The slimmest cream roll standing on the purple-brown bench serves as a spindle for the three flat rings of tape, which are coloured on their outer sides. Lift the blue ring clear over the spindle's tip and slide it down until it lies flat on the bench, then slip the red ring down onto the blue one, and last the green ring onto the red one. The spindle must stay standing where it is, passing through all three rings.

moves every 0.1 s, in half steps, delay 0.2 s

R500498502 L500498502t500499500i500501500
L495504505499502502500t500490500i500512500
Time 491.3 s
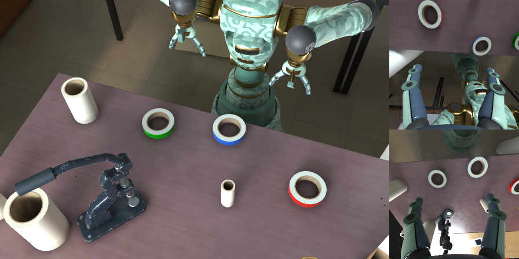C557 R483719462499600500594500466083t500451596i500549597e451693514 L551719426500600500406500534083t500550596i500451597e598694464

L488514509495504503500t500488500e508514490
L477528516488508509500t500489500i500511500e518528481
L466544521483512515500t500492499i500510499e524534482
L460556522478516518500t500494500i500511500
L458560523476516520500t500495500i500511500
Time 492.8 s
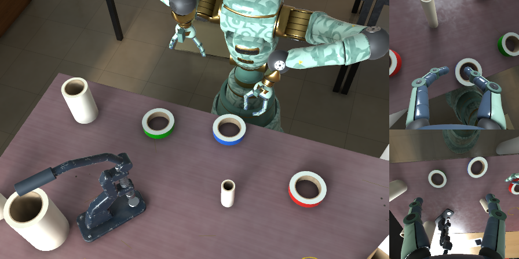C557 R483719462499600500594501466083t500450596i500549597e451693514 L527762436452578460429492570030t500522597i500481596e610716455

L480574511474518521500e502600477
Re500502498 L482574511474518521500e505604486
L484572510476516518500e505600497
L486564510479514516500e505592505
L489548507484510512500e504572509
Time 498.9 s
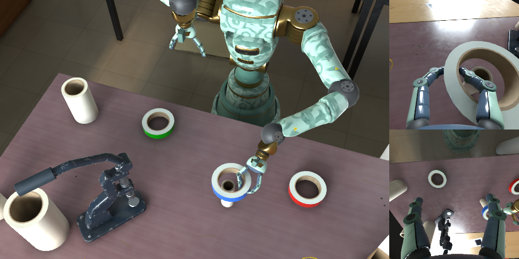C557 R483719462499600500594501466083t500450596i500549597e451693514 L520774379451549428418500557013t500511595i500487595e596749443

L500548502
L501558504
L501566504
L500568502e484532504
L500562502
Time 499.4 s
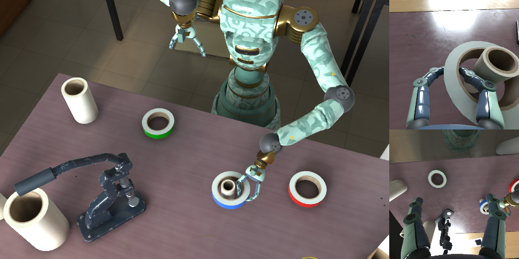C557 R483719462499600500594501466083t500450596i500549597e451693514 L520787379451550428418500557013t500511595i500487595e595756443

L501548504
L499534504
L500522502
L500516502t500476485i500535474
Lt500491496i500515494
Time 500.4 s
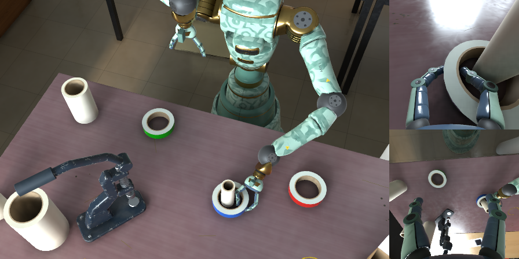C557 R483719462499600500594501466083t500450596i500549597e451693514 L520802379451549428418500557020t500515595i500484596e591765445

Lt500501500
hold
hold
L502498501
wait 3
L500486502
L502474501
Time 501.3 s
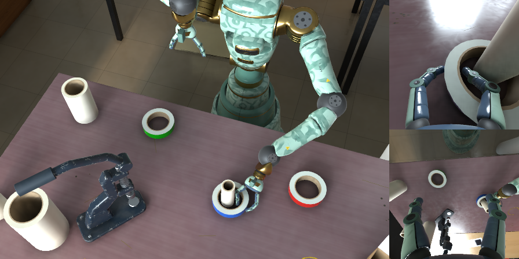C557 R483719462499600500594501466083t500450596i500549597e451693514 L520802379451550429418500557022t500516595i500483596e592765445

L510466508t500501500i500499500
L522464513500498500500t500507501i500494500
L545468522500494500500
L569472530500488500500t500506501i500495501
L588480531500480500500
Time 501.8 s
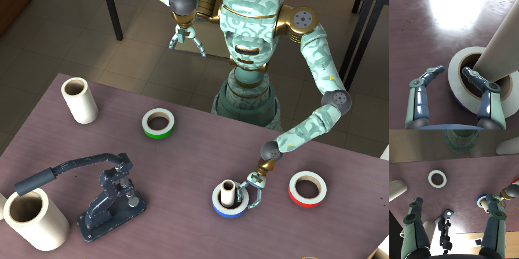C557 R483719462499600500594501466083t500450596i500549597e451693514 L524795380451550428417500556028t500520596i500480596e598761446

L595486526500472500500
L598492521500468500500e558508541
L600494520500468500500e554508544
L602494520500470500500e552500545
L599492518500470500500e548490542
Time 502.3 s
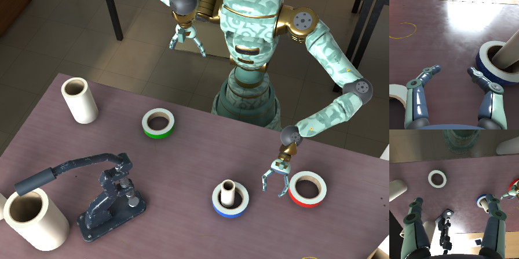C557 R483719462499600500594501466083t500450596i500549597e451693514 L548792387469550419407500536036t500524596i500477597e616761457

L597494517500470500500
L591494516500470500500
L578494515500474500500
L563496511500482500500
L541498508500488498500
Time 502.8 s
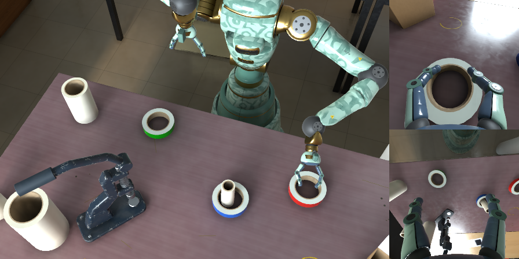C557 R483719462499600500594501466083t500450596i500549597e451693514 L574791391492550414400500509036t500524596i500477597e627756468

L524496506500492498500
L511496503
hold
hold
hold
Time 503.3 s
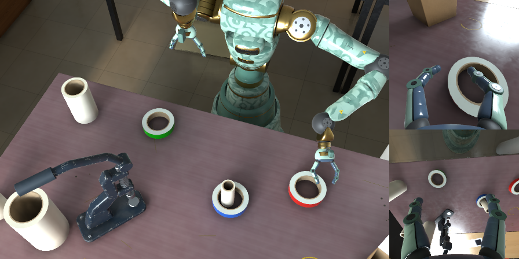C557 R483719462499600500594501466083t500450596i500549597e451693514 L583790392499550413400500501036t500524596i500477597e629753470

L499508502
L499518502e496520501
L499532504e493534504
L497540505e491540504
L499536502e491536504
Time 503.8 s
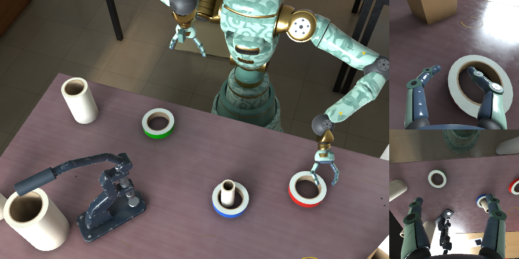C557 R483719462499600500594501466083t500450596i500549597e451693514 L583793392499550413400500501036t500524596i500477597e629755470

L499530502t500494500i500506500e493528504
L499522504500502500500t500488500i500512500e495520503
L499514504t500488500i500512500
Lt500491497i500515495
Lt500479489i500530481
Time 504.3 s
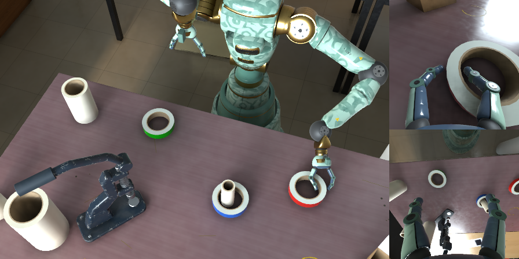C557 R483719462499600500594501466083t500450596i500549597e451693514 L582802392498550413400500502019t500515597i500484597e628763472

Lt500470478i500540463
Lt500469477i500539462
Lt500469476i500539462
Li500539461
Lt500474483i500536471
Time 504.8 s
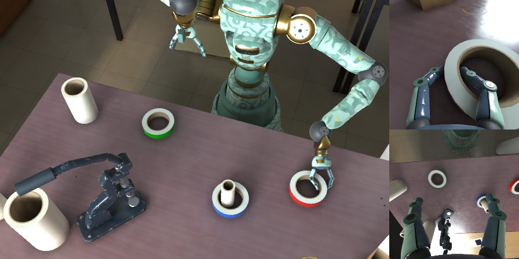C557 R483719462499600500594501466083t500450596i500549597e451693514 L582802393498550414400500502014t500512595i500487596e627763472

Lt500481490i500530482
Lt500485494i500524488
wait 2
L499488502
L496474501
L487454499500502500500e500502500
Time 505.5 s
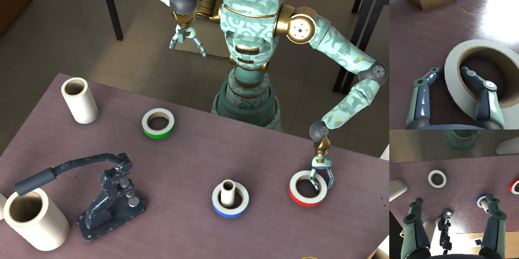C557 R483719462499600500594501466083t500450596i500549597e451693514 L582802393498550414400500502015t500514596i500487596e628762472

L475440498500506500500t500481491i500526486e495510497
L451436494500512502500t500478487i500529481e482516484
L427438488500518502500t500475484i500533476
L414440485498520500500t500473481i500536471
L412442485498522500500t500471479i500538466
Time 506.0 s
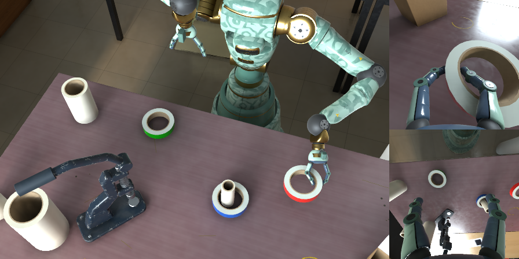C557 R483719462499600500594501466083t500450596i500549597e451693514 L572788390491550414401500510015t500513596i500487596e624765468

L410444486500522500500t500470476i500539460
L408448486500520500500
L405456485500520500500e432506449
L403464483500520502500t500471477e428500452
L401474484500520502500e423500457
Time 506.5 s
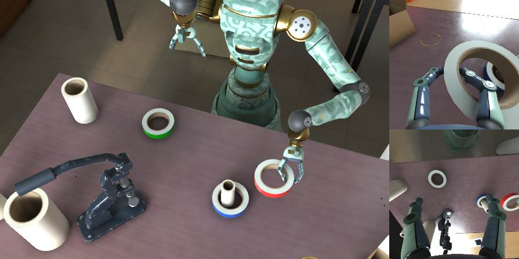C557 R483719462499600500594501466083t500450596i500549597e451693514 L548774385475550417404500529014t500512595i500487596e609769456

L405484485498520500500
L418494488498518500500
L435498489500512500500
L455500493500508500500
L472500497
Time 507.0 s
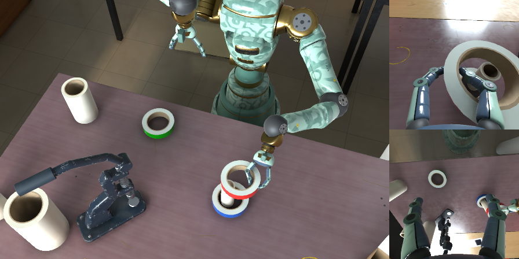C557 R483719462499600500594501466083t500450596i500549597e451693514 L526771381462550422410500543014t500512595i500487596e594769448

L490498501500502502500
L499498502
hold
hold
L501508504
L501520504
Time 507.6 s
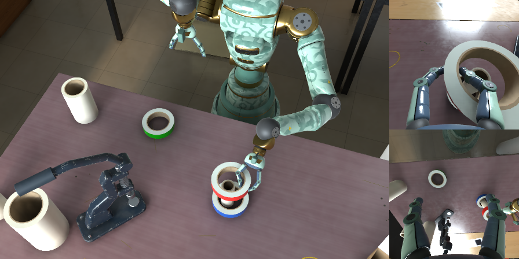C557 R483719462499600500594501466083t500450596i500549597e451693514 L521771380460550423411499546014t500512595i500487596e588769447

L501530504
L503538503
L502546501e502516508
L500554502e500518508
L500558502e497522511
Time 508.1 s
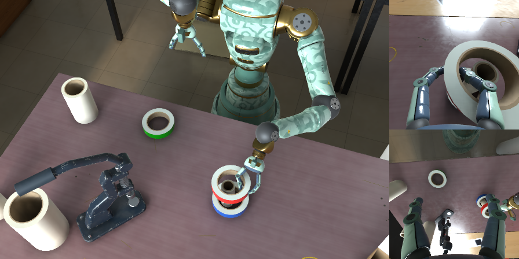C557 R483719462499600500594501466083t500450596i500549597e451693514 L521779380460550423411499546014t500512595i500487596e589773449

L501558504e493522512
L501546504
L501532504
L500522502
L500516502t500476485i500535473
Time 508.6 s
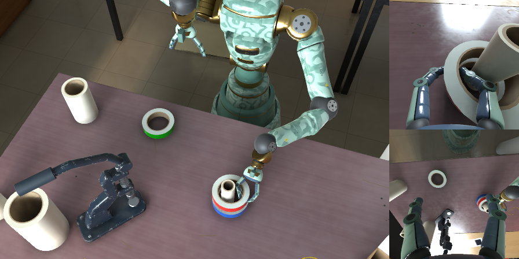C557 R483719462499600500594501466083t500450596i500549597e451693514 L521792380460550423411499546014t500512595i500487596e589777451

Lt500491496i500515494
Lt500501500i500499500
L500502502500500498500t500503500i500497500
Lt500503500i500497500
hold
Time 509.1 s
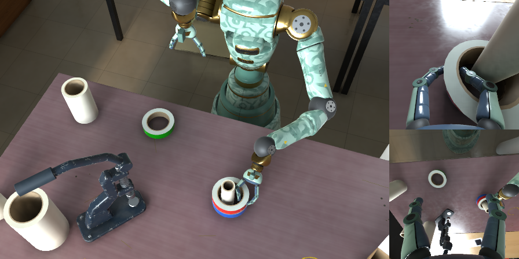C557 R483719462499600500594500466083t500450596i500549597e451693514 L521796380460550423411499546018t500514595i500485596e588779452

Lt500502500
hold
hold
L502498501
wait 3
L502486501
L503472503
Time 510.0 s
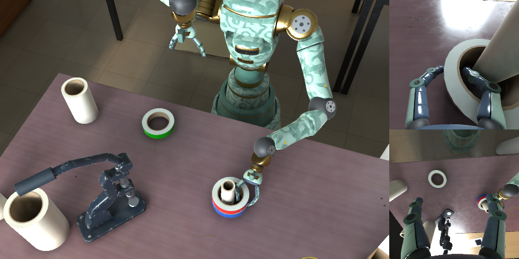C557 R483719462499600500594501466083t500450596i500549597e451693514 L521796380460550423411500546023t500517595i500482596e588779452

L513464511i500499500
L523462519t500506501i500494500
L525468533500502500500
L518478545500506500500t500506501e537492509
L488488561500512500500e520500507
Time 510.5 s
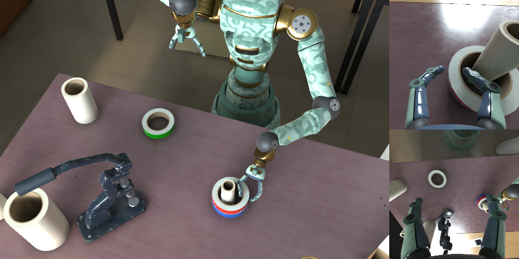C557 R483719462499600500594501466083t500450596i500549597e451693514 L524789383460550423411500546028t500520596i500480596e594777453

L454494571500516500500e495510505
L431500577500518500500e474518502
L421502578500520500500e461520500
L418502574500520500500e454520499
L417502572500520500500e448520499
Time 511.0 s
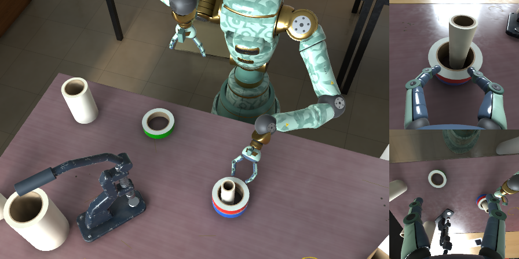C557 R483719462499600500594501466083t500450596i500549597e451693514 L515787400451550429418500557036t500524596i500477596e592780454

L418504574500522502500e445518502
L420504574500522500500e443516504
L420502574500520500500e439514505
L418502574500520500500e435512506
L418504574500520500500e434510508
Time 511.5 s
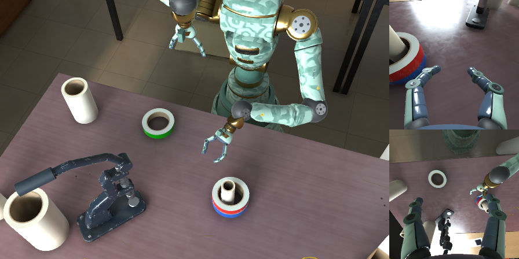C557 R483719462499600500594501466083t500450596i500549597e451693514 L492789419438550440430500572036t500524596i500477596e578784455

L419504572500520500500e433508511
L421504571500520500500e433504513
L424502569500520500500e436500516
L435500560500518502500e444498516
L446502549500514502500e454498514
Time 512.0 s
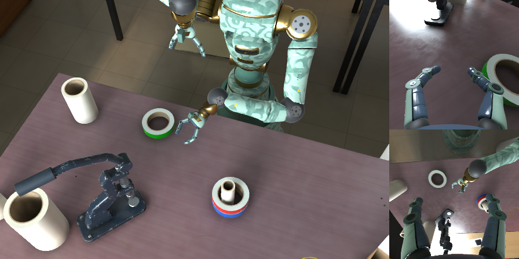C557 R483719462499600500594500466083t500450596i500549597e451693514 L470790438428550452445500583036t500524596i500477596e560786458

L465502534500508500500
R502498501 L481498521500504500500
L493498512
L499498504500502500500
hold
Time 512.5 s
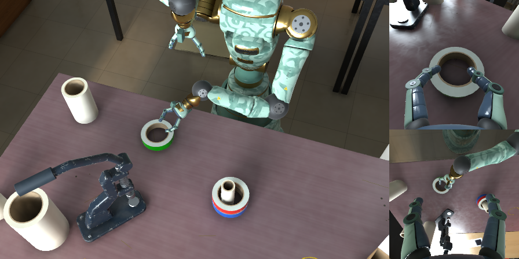C557 R483719462499600500594500466083t500450596i500549597e451693514 L459791448424550459452500588036t500524596i500477596e552786460

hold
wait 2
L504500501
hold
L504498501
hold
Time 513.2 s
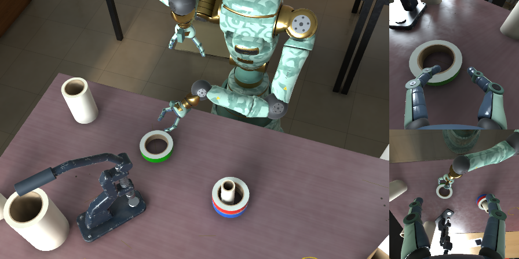C557 R483719462499600500594500466083t500450596i500549597e451693514 L459791448424550459453500588036t500524596i500477596e552786460

hold
hold
L502498491500498500500
L504500476500494500500
L505502455500488500500
L505502439498484500500
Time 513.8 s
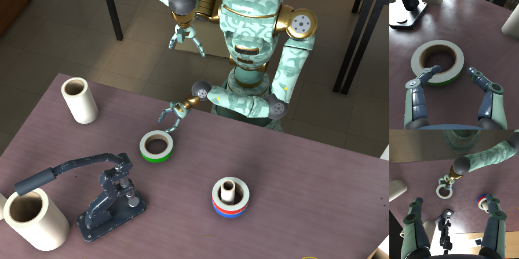C557 R483719462499600500594500466083t500450596i500549597e451693514 L459791446424550458451500587036t500524596i500477596e553786460

L507504430498482500500e497486488
L507506430500480500500e495486489
L505520445500482500500e492496500
L504532466500486500500e492506510
L503536487500488500500e493510514
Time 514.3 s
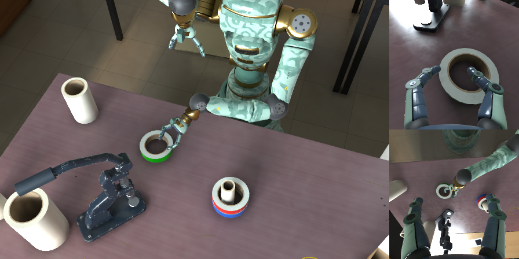C557 R483719462499600500594500466083t500450596i500549597e451693514 L460794428432550446438500578036t500524596i500477596e551784458

L503534497500490500500t500494500i500506500
L502526501498494500500t500488500i500512500
L502516501499496502500t500488500
L503508503t500496499i500506499
L502502501t500485494i500522490
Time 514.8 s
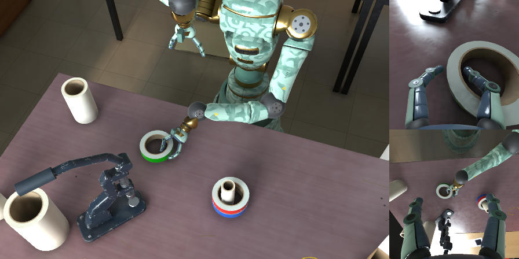C557 R483719462499600500594500466083t500450596i500549597e451693514 L460802426436550441432500574018t500514596i500485597e550787462

Lt500475483i500535473
Lt500469476i500538462
Li500537463
Li500538463
hold
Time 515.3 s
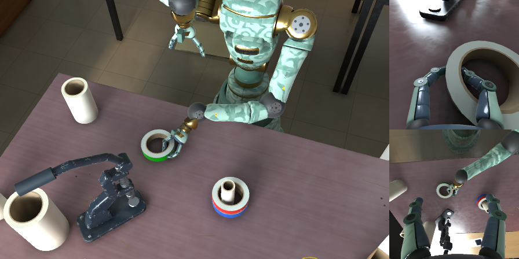C557 R483719462499600500594500466083t500450596i500549597e451693514 L460802426436549441432500573011t500511595i500488595e550787462

hold
L502484501
L504470501
L513454493500498500500
L525442483500496500500e512480474
L547442465502492500500e529478468
L568448450502488500500e544482468
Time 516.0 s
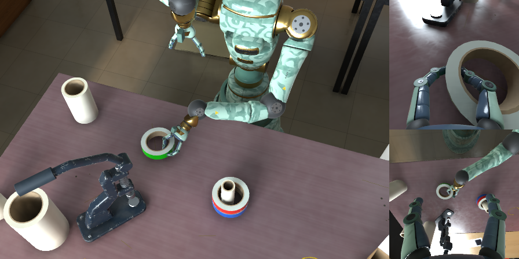C557 R483719462499600500594500466083t500450596i500549597e451693514 L462795425437550440431500573011t500511595i500488595e552784459

L577452444500486500500e550484469
L578454441500486500500e550482471
L580454441500488500500e551480475
L580454441500488500500e550478477
L580456441500486500500e548476480
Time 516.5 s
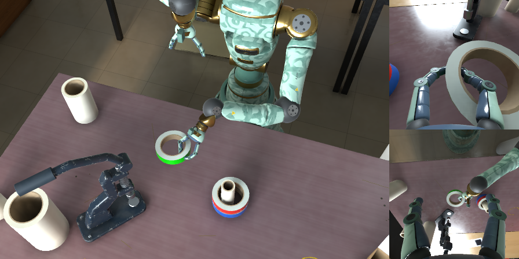C557 R483719462499600500594500466083t500450596i500549597e451693514 L480782411444550434424500565011t500511595i500488595e565780451

L578458441500486500500e547476482
L579464439500488500500e548478486
L583472438500488500500e547480488
L583480438500486500500e546482493
L578488441500486502500e540484496
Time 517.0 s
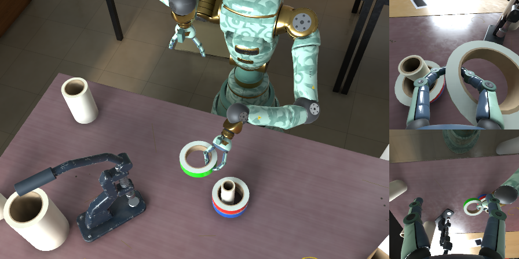C557 R483719462499600500594500466083t500450596i500549597e451693514 L501772395452550428417500555011t500511595i500488595e578774447

L568496450500490500500
L556500459500492500500
L537500474500494500500
L523500486
L511500495
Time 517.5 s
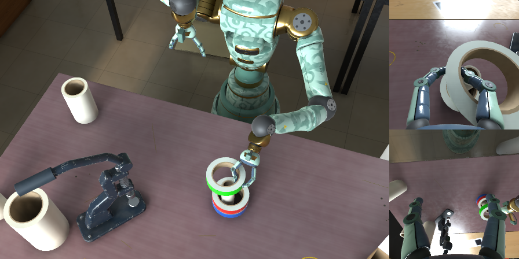C557 R483719462499600500594501466083t500450596i500549597e451693514 L520771381460551424412500547011t500511595i500488595e587771447

hold
hold
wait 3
L497498503
hold
hold
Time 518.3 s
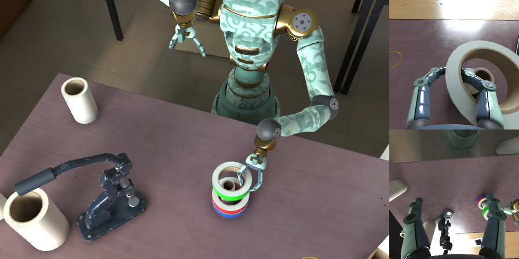C557 R483719462499600500594501466083t500450596i500549597e451693514 L521771379460551423411500546011t500511595i500488595e587771447

L501496504
hold
L500500502
L500510502
L501520504
L503530503
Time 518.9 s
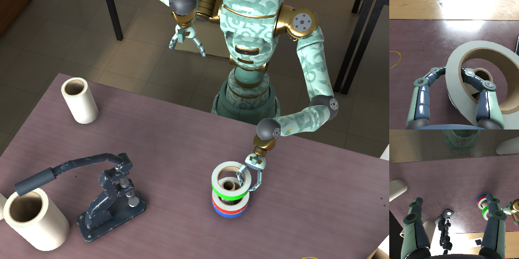C557 R483719462499600500594501466083t500450596i500549597e451693514 L521771379460550423411500546011t500511595i500488595e587772447

L502538501
L500546502
L501550504e501516510
L501544504e500512508
L500534502
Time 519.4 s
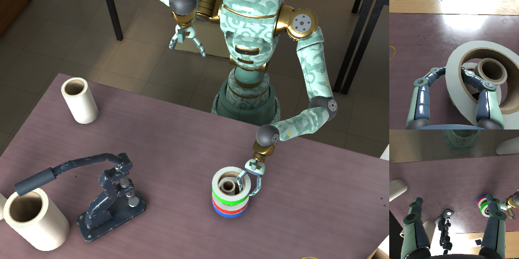C557 R483719462499600500594501466083t500450596i500549597e451693514 L521782379460551423411500546011t500511595i500488595e588776450

L500524502
L500516502t500476485i500533474
L500508502t500491496i500514494
Lt500501500i500499500
Lt500503500i500497500
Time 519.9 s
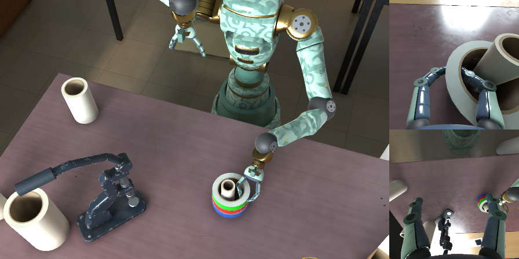C557 R483719462499600500594501466083t500450596i500549597e451693514 L521790379460551423411500546011t500511595i500488595e587778452

Lt500504500i500497500
hold
hold
Lt500502501i500498501
Lt500503501i500497501
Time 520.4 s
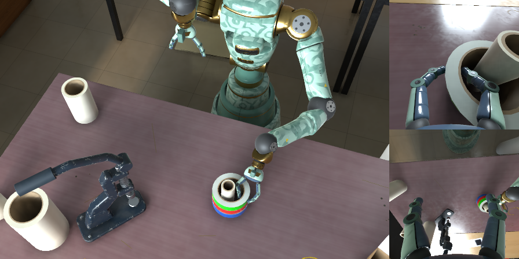C557 R483719462499600500594501466083t500450596i500549597e451693514 L521790379460551424411500546022t500516595i500484596e587778452

hold
L502498501t500502501
hold
Lt500501500i500499500
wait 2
L500486502
L503474503
L505464505
